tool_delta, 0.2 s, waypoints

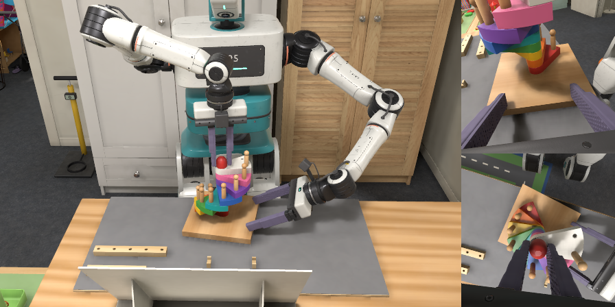R -33 671 1034, 0 100 0, 99 0 12, 29. L 57 836 1015, -85 49 16, 19 0 98, 108. Base. Camera 1681, -1 53 85, 100 1 0

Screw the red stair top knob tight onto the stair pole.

R500500499500500560471 L497501501500499500500 B500500500
